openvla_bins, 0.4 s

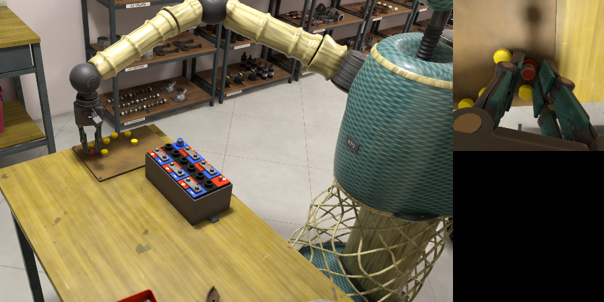R -432 -22 1343, -11 81 57, -94 10 -32, 23. Base. Camera 835, 11 -81 -57

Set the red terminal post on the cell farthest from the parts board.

127 134 133 128 128 128 53 128 128 128
